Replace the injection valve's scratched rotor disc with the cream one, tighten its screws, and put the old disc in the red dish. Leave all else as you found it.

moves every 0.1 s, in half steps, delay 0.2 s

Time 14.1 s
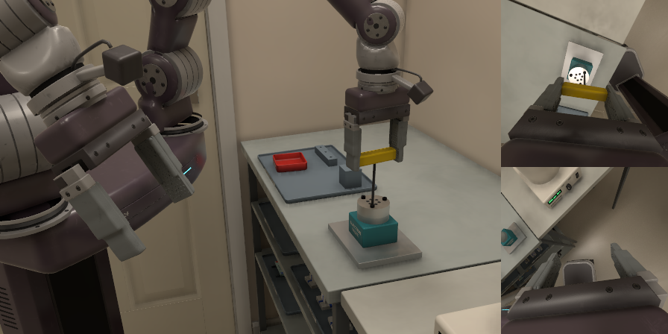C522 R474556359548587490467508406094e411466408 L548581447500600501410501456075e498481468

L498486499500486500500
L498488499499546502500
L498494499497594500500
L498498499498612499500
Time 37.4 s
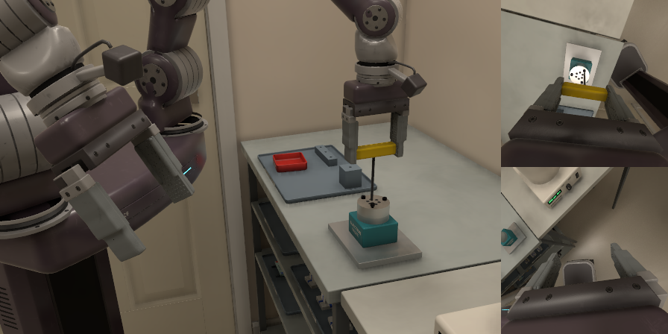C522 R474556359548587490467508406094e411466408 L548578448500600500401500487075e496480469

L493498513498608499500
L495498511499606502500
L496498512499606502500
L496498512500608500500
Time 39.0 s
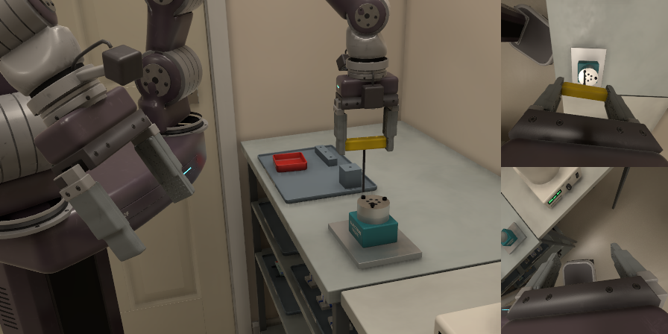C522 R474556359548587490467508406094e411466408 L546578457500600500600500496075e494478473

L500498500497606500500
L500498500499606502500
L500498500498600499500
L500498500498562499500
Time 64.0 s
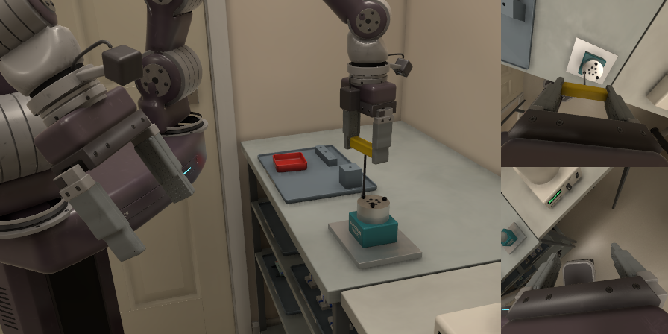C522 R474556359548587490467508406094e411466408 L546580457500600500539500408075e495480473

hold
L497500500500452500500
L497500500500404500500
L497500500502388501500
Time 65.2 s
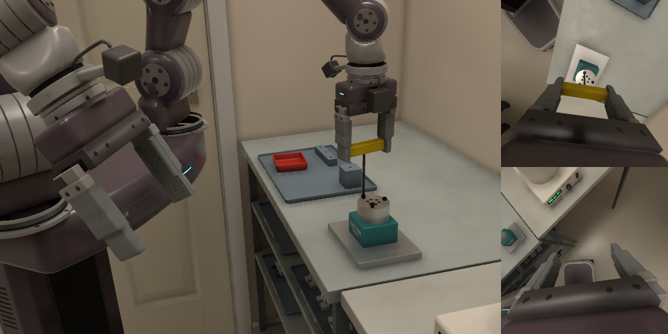C522 R474556359548587490467508406094e411466408 L546580456500600500587500549075e495479473

L500500500500388500500
L500500500500388500500
L500500500500386500500
L500500500500386500500
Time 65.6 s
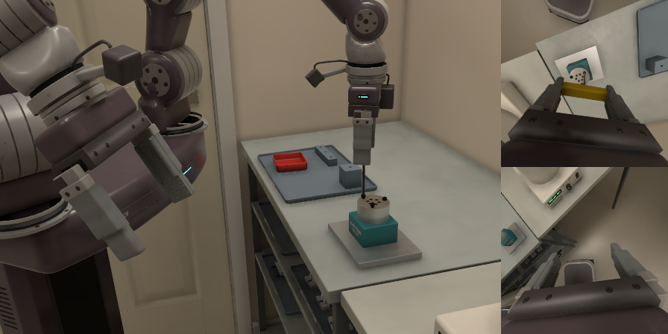C522 R474556359548587490467508406094e411466408 L546580456500600500520500598075e495479473

L500502500500388500500
L500502500500388500500
L500500500500388500500
L500502500500388500500
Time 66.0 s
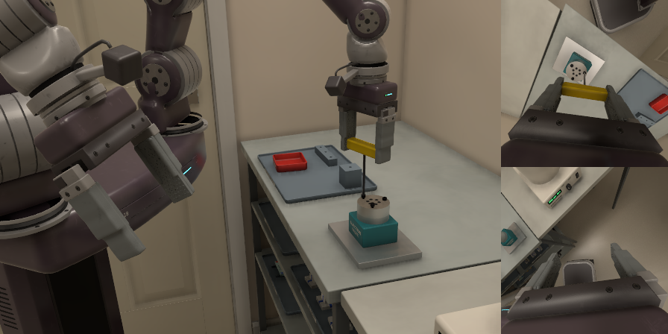C522 R474556359548587490467508406094e411466408 L546580456500600500446500584075e495479473

L500502500503386500500
L500502500503388500500
L500500500500396500500
L499492502500436500500
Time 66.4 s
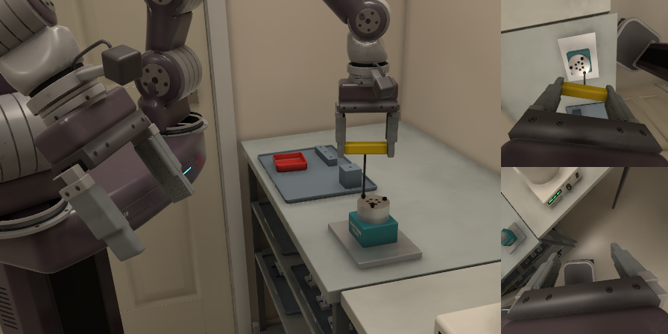C522 R474556359548587490467508406094e411466408 L546580456500600500400500502075e495480473

L500484500500486500500
L504488498498542499500
L507494497498588499500
L510498497500604500500
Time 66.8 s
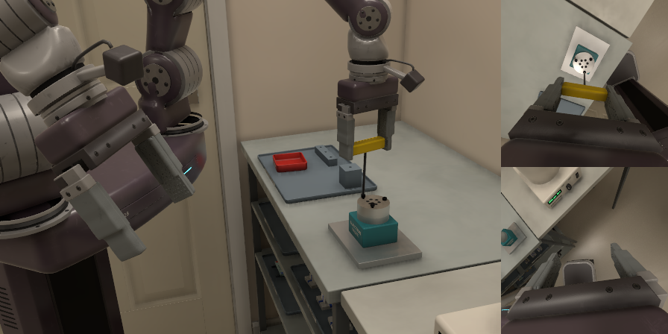C522 R474556359548587490467508406094e411466408 L546579456500600500411500455075e495479473

L510498497500606500500
L508498496498608499500
L507498497497608500500
L507498497499606502500
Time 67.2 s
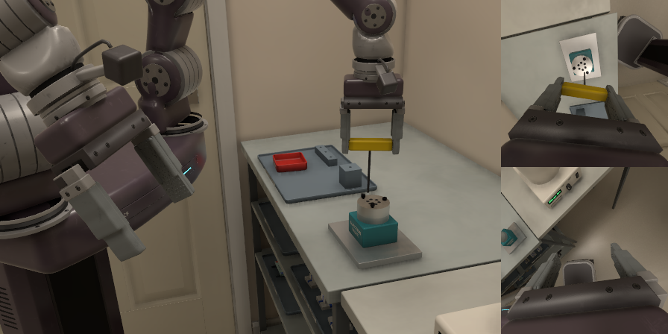C522 R474556359548587490467508406094e411466408 L548578455500600500404500528075e496480473

L508498499500606500500
L508498499498608499500
L508498499498606499500
L508500499500606500500
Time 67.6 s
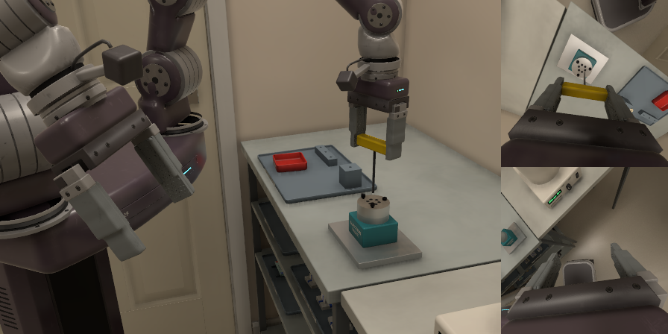C522 R474556359548587490467508406094e411466408 L550578455500600500456500590075e497481472

L508500499500608500500
L510498497498608499500
L510498497498606499500
L508498499500606500500
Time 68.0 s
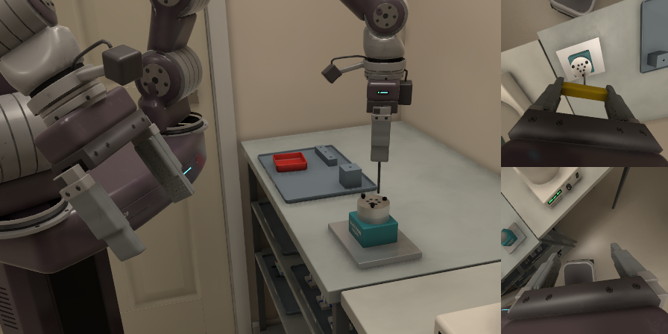C522 R474556359548587490467508406094e411466408 L552579454500600500536500593075e499481472

L506498499500608500500
L503498500498608499500
L502498501498606499500
L502498501500606500500
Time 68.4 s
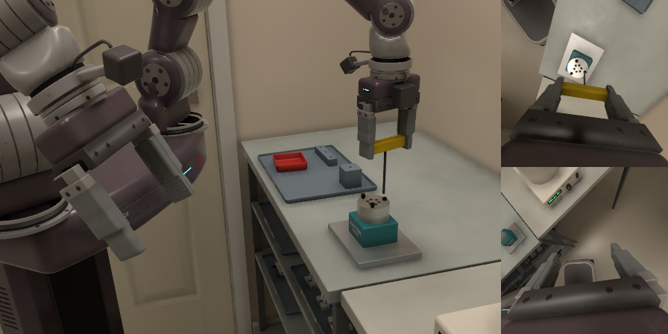C522 R474556359548587490467508406094e411466408 L555578454500600500593500536075e500482471

L500498500500608500500
L500498500498608499500
L499498502498606499500
L497498500500606500500
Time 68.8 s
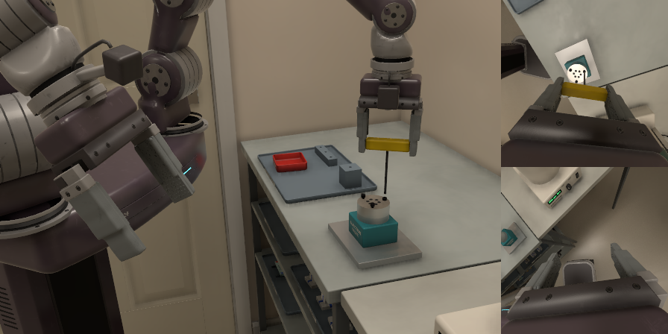C522 R474556359548587490467508406094e411466408 L555578454500600500590500456075e501483471

L498498499500600500500
L500498500499562502500
hold
L497498500498502499500
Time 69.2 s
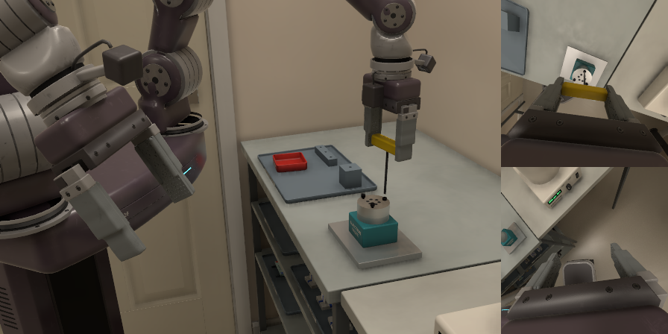C522 R474556359548587490467508406094e411466408 L555578454500600500530500405075e501483471

L497498500
L497498500500500500500
hold
L500504500
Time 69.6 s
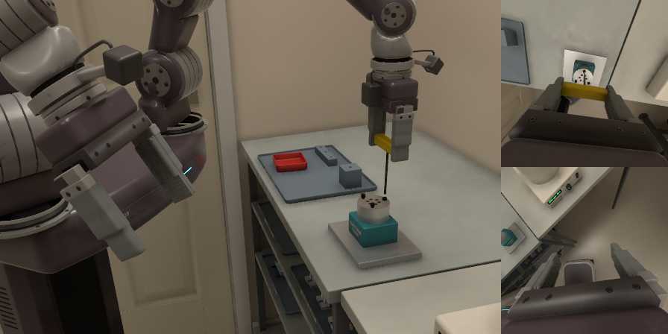C522 R474556359548587490467508406094e411466408 L555578454500600500521500402075e501483471

L500510500
L499508502
L497506500
L497506500
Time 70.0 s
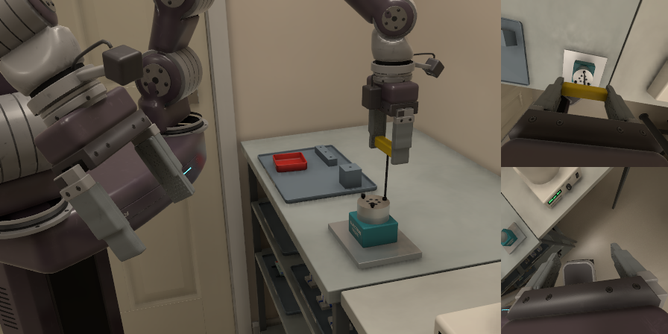C522 R474556359548587490467508406094e411466408 L555580453500600500521500402075e501483471

L497506500
hold
hold
L499502502500454500500
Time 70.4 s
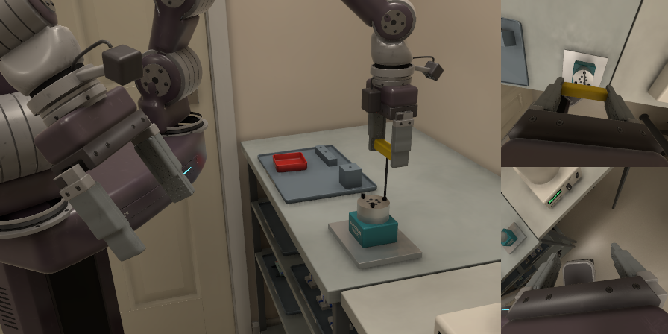C522 R474556359548587490467508406094e411466408 L555581454500600500521500402075e502484471

L499502502500406500500
L497502500502392501500
L497502500502390501500
L497502500500388500500
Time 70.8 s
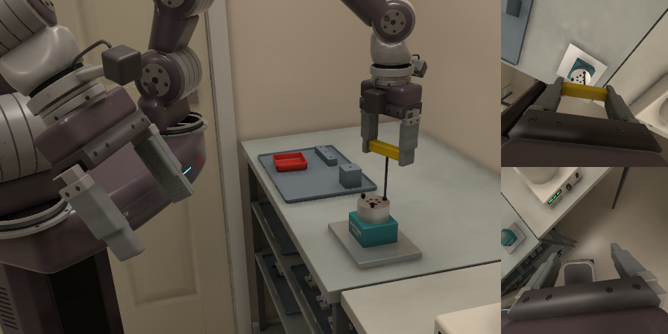C522 R474556359548587490467508406094e411466408 L555581454500600500562500421075e502484471

L497502500500388500500
L497502500502390501500
L497502500502390501500
L497502500500388500500
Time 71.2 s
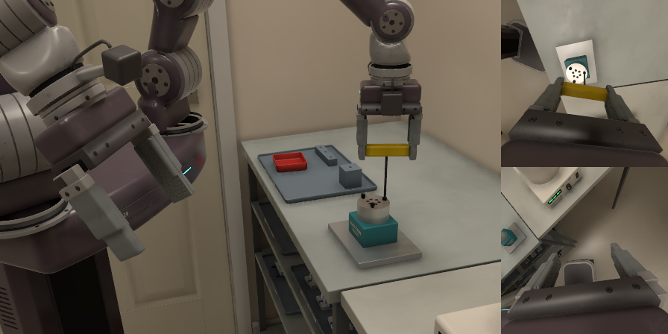C522 R474556359548587490467508406094e411466408 L555581454500600500600500494075e501483471

L497502500500390500500
L498502499500390500500
L498502499502390501500
L498502499499388502500
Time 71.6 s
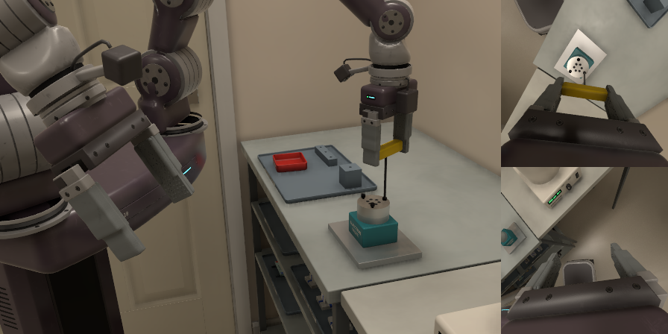C522 R474556359548587490467508406094e411466408 L555581454501600500570499571075e501483471

L498502499500388500500
L498500499500390500500
L498500499500390500500
L498500499500390500500
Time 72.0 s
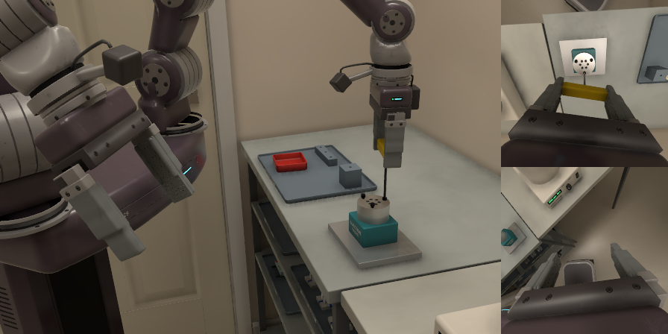C522 R474556359548587490467508406094e411466408 L555581453500600501493499600075e501484471

L500500500500390500500
L500500500500390500500
L500500500500390500500
L500500500500390500500
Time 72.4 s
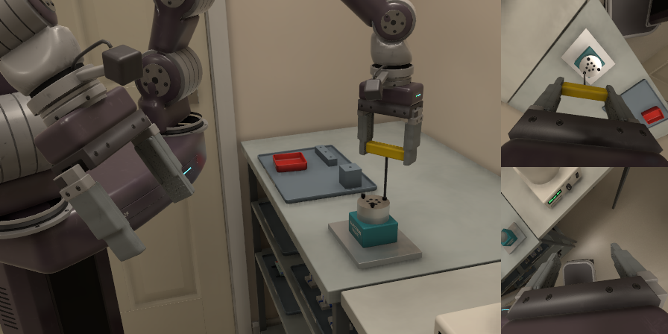C522 R474556359548587490467508406094e411466408 L555581453500600500420500560075e502484471

L500500500501390498500
L500500500501390498500
L499502502500392500500
L499500502500392500500
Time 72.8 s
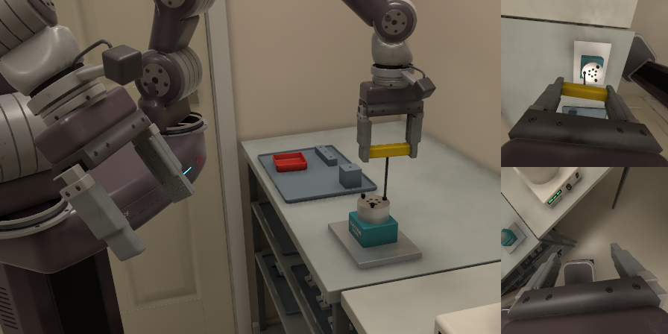C522 R474556359548587490467508406094e411466408 L555581453500600500402500480075e502484471

L500500500501398498500
L500494500500436500500
L500486500500486500500
L498486499498546499500
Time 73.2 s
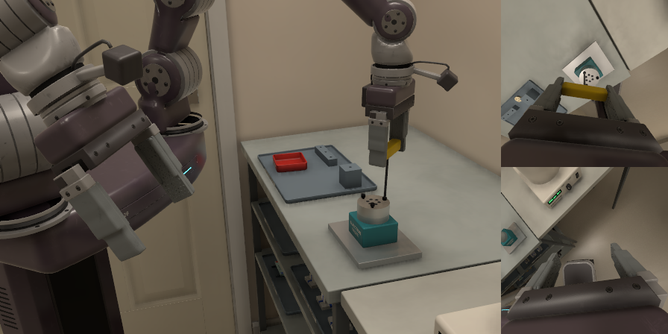C522 R474556359548587490467508406094e411466408 L555581453500600500444500417075e502484471

L497494500498594499500
L497498500500612500500
L498498499500614500500
L498498499497614500500
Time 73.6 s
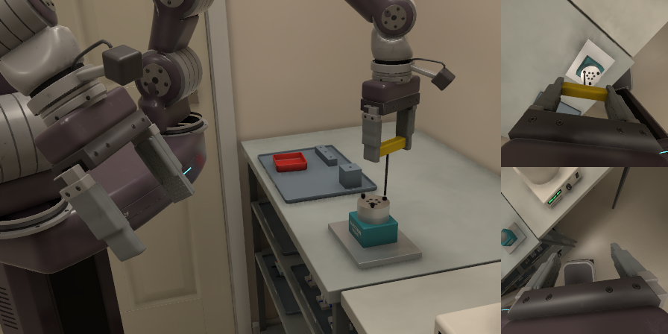C522 R474556359548587490467508406094e411466408 L555579453500600500420500440075e501483471

L497498500497614500500
L496498502500614500500
L497498500500614500500
L497498500497614500500
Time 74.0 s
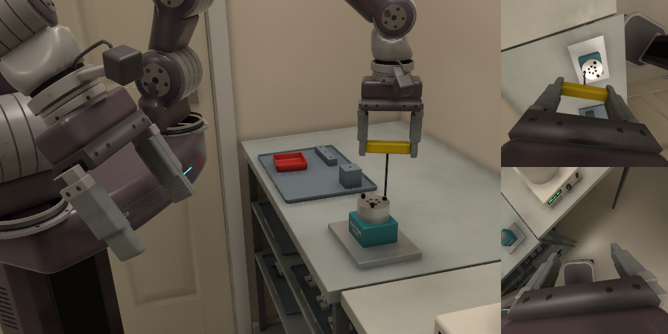C522 R474556359548587490467508406094e411466408 L555579453500600500406500535075e501483471

L497498500497614500500
L499498502500616500500
L499498502500616500500
L499498502500614500500
